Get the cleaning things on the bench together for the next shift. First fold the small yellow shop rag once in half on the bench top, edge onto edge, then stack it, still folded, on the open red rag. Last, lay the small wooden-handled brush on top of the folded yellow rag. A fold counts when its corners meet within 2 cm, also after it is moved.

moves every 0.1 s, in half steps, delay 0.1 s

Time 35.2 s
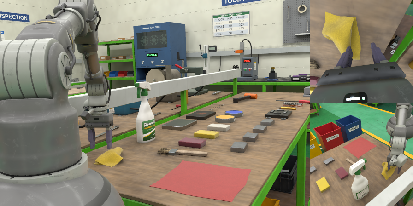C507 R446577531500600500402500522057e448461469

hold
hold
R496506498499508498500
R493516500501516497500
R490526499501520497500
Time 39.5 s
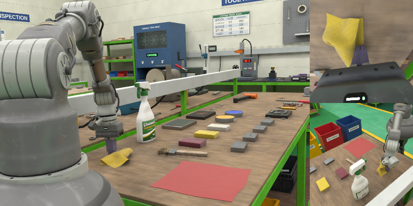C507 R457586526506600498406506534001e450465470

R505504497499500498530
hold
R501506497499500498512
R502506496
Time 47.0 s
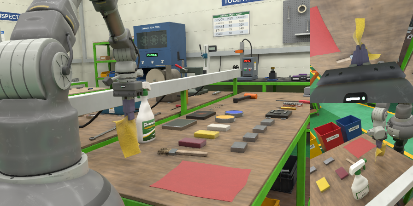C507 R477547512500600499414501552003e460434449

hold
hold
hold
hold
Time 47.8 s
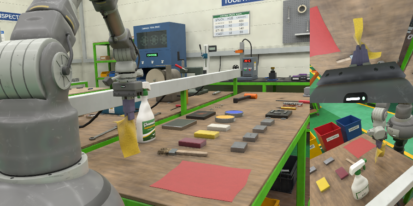C507 R477547512500600499414501552003e460434449

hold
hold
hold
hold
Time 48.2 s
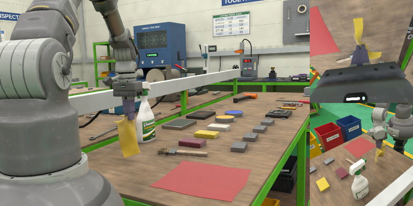C507 R477547512500600499414501552003e460434449

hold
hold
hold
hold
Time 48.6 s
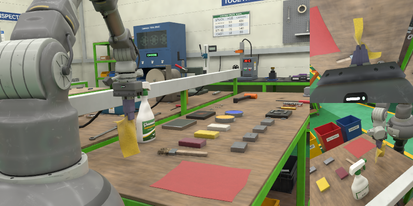C507 R477547512500600499414501552003e460434449

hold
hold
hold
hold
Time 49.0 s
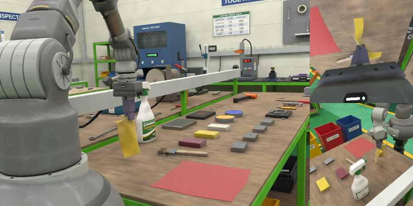C507 R477547512500600499414501552003e460434449

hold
R480498513503502505500
R459498528505502508500
R430498547509502514500
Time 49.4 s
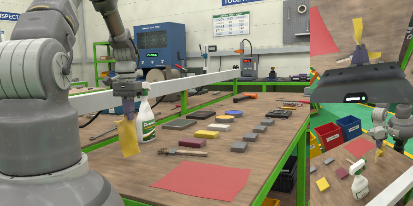C507 R474547514499600500415499552003e460435449

R413498557512504516500
R403496564513504518500
R398496567515504519500
R399494569513504520500
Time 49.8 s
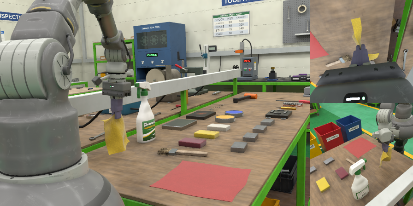C507 R460546523490599507416488553003e458437452

R402498567513502520500
R423508551515502524500
R452522533519502526500
R488538510521502529500
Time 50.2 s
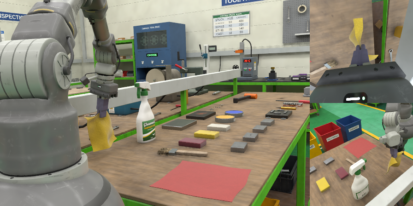C507 R446547532479597514419475553003e458441456

R515546493520502532500
R529552482519500530500
R537552476517500527500
R539550473515500524500
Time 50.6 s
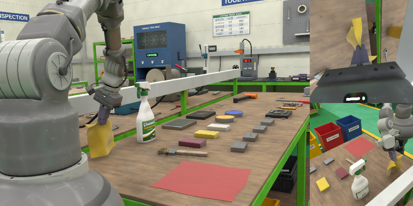C507 R449555531464590524425456550003e473445455

R539550473514500522500
R539550473514500522500
R541550472513500520500
R542548473513500520500
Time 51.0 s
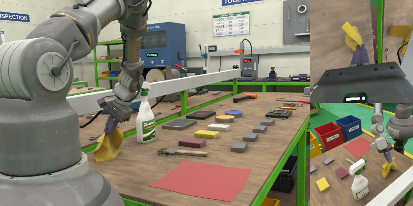C507 R456564527453583531431444546003e490453451

R542548473511500517500
R541546472510500515500
R541546472507502512500
R541544472505502508500
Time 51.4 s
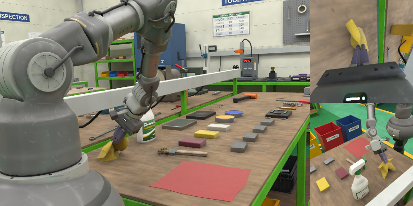C507 R462571522447577535436436543003e505463446

R541542472504500507500
R542538473503500505500
R542534473
R537530476
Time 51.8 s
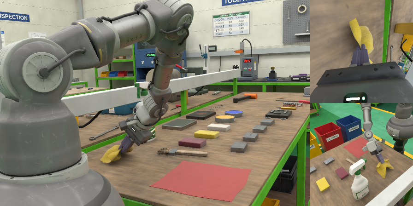C507 R469578518444574537438433541003e512470441

R531524478
R519516485
hold
hold
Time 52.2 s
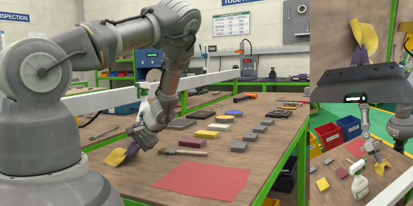C507 R473581515444574537438433541003e515473439

hold
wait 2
R502484499497500495500
R503468498491500486500
R505446497485498476500
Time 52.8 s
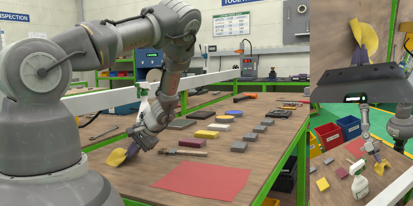C507 R473580515445575536438434542003e513470440

R504432495481498470500
R507422493478498465500
R511420491475498461500
R517422489474498459500
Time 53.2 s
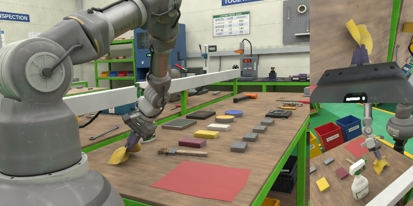C507 R474570514458586528428449547003e497451445

R520428487474498459500
R524434485474500459500
R525440484474500459500
R525444484475500461500
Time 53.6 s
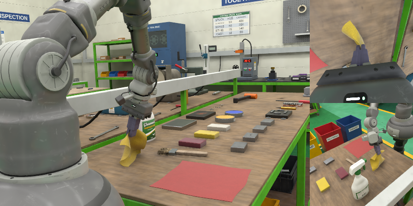C507 R478559512477596515419473552003e477439447

R525450484476500463500
R523458488481500470500
R517468489486502478500
R508482495491500486500
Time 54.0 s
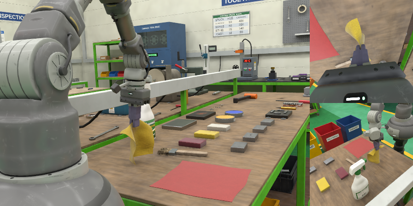C507 R481551510496600503416494554003e465435448

R503490498
R502496499
hold
hold
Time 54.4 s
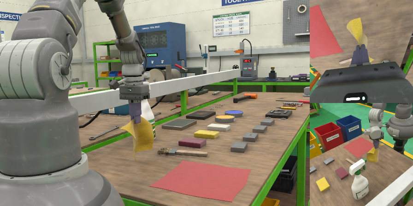C507 R482550509500600501416499554003e463435448

hold
hold
hold
hold
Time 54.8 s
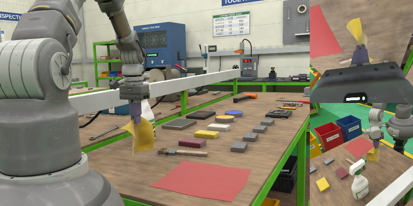C507 R482550509500600501416499554003e463435448

hold
hold
hold
hold
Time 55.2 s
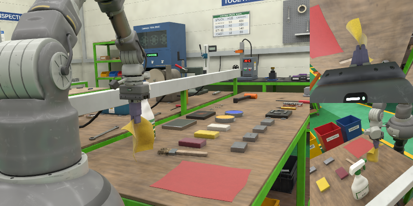C507 R482550509500600501416499554003e463435448

hold
hold
hold
hold
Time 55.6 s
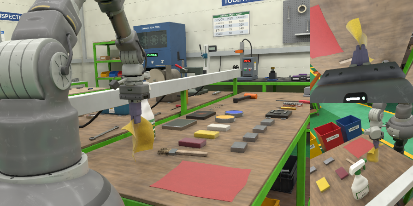C507 R482550509500600501416499554003e463435448

hold
R492514505494500494500
R481530512490502488500
R466546521485502481500
R458552527485502476500
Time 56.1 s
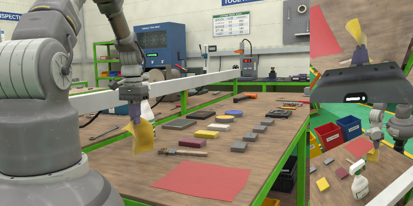C507 R481552510503600497416504555003e460438453

R447546532486500478500
R441540537488500481500
R438536540491500486500
R439534539496500490500
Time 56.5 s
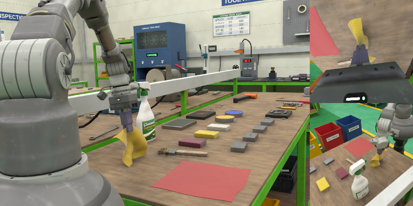C507 R472560516514598489418518554003e449447461

R448534533
R459528526
R475520516
R488510507500500500500
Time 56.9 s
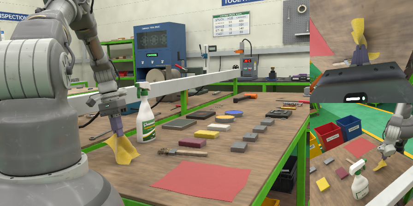C507 R464565521517598488418521554003e444453465

hold
hold
hold
hold
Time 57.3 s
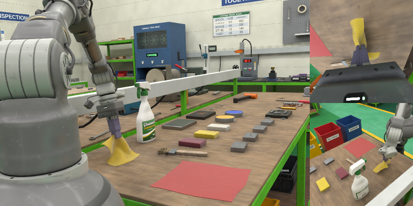C507 R463566522517598488418521554003e444453465

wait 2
R488510507502500503500
R476520515504500507500
R466532521507498512500
R463538524512498516500
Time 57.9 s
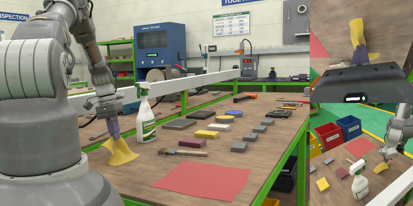C507 R460568523514598490418518554003e444455466

R465538522515500519500
R470538519516500521500
R476530515512500519500
R483522511510500515500
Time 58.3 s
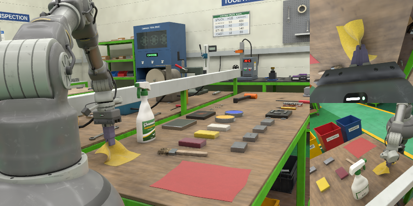C507 R456574526505600497416506555003e446457467

hold
hold
hold
R500500500
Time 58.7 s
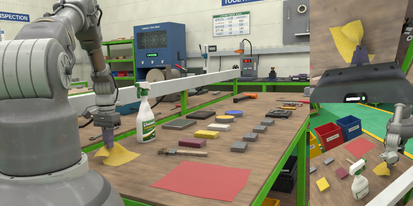C507 R454576527500600500416500555003e450458467

hold
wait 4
R502496499504500507500
R503494498510500515500
R508490497516500525500
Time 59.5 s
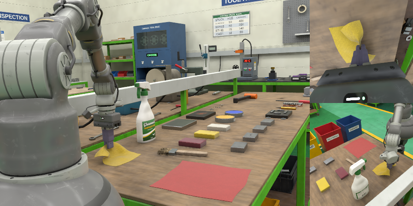C507 R454576527498600501416497555003e452457467

R512486497521500534500
R516484495525500539500
R517482496527500542500
R518484495528500544500
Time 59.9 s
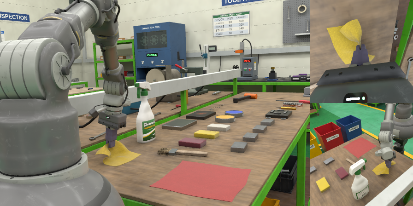C507 R456574527479597513419475553003e468454462

R518490495528500544500
R523502495528500544500
R527512495527500542500
R530524495526500541500
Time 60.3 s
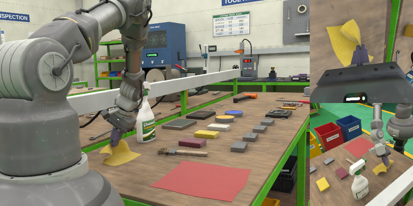C507 R460574526458587527427450547003e492460454

R530532495522500535500
R526536496519500526500
R520536494512500516500
R512526497
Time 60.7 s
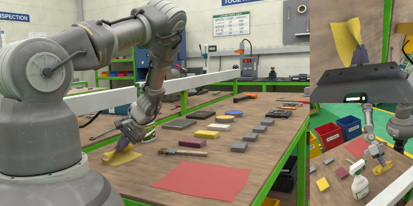C507 R464579525445575535436434541003e509475447

hold
hold
hold
hold
hold
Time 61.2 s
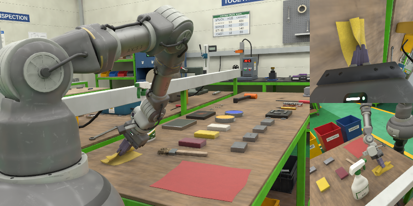C507 R465581525444574536437433540003e511477446

R500500507
R502500515
R502500515
R502500511501500502500
hold
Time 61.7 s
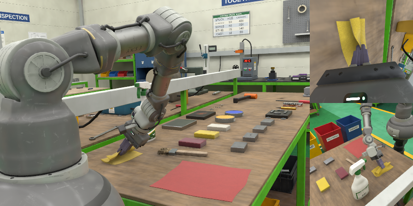C507 R465581527444574536437433540003e510478447

hold
hold
R500498500500500500527
hold
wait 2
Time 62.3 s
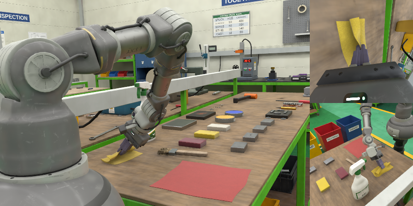C507 R465581527443574536438433540003e510478447

R499500498
hold
R501498497
R512486493
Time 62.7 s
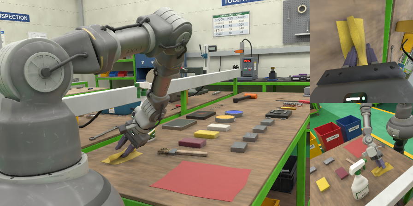C507 R465581527443574536438433540030e510478447

R525470484497502499504
R529460479493512497500
R525462477488526496507
R514470481484536494500
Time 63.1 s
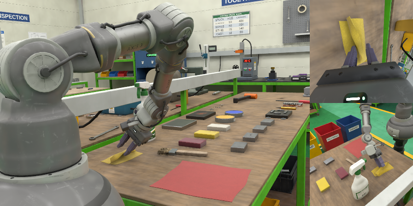C507 R469577525445575537439434543030e511472444

R508478486480540491510
R502486489479542490500
R500490488479542490503
R498492489479544490500
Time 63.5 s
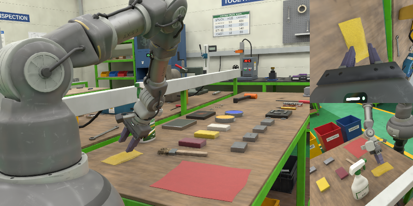C507 R470574523457581540448442562043e504461445

R498492489479544490503
R496492490479544490500
R495492492477542491503
R496494490479542490500
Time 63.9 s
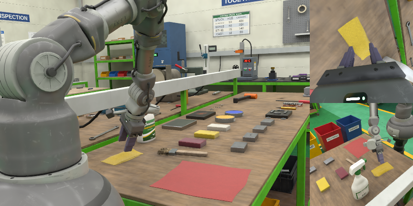C507 R469573521471588539463452580049e491452450

R494494490477542491503
R494496490480544491500
R494496490480544491500
R493498488480544491500
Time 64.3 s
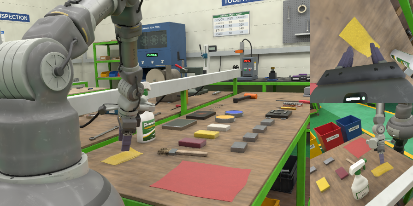C507 R469572519484593534481464591052e474446454

R493500488479544492505
R491502489480544494500
R489504490480544494500
R488508489481544496500
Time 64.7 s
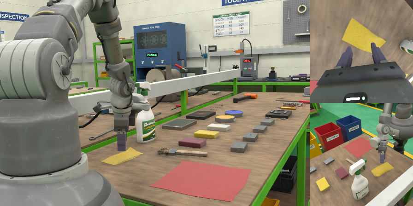C507 R467572518494596526504474597057e456445459

R486510490481544496503
R486514490482546497500
R485516491482546497500
R482520490483546499500
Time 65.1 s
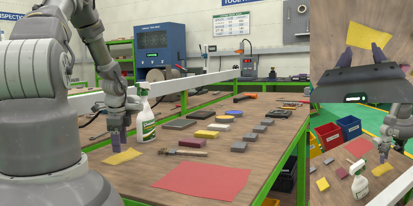C507 R465574516501599516528484595060e441448462

R482524490484546501500
R480528491485544502500
R480530491488542503500
R482526495490534504500
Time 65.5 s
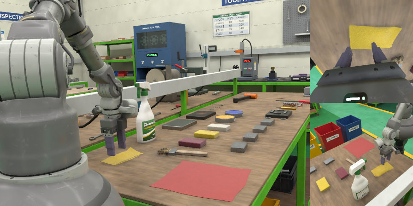C507 R462578515503600507551493586060e432455465

R487520494492526503500
R492512498497516502500
R496506498498508501500
hold
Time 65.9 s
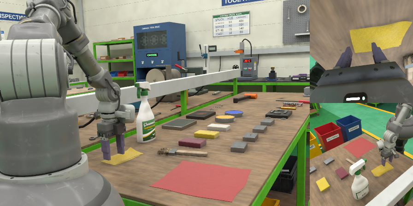C507 R460581514502600502563497577060e430458466

hold
R500500500
hold
R506498506
R519492523498500501500
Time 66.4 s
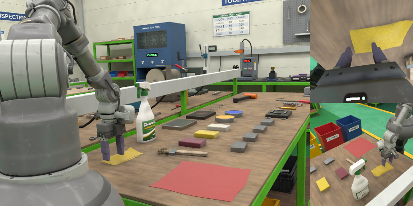C507 R460581514502600502564497577060e430458466

R537486543497500502500
R555486567495500503500
R566490581495500503500
R571500585496502505500
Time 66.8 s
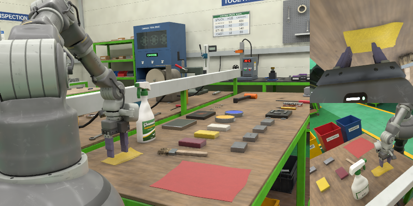C507 R466579521501600500564499577060e435464469

R566508579496500505500
R552512564
R538512545
R521508525
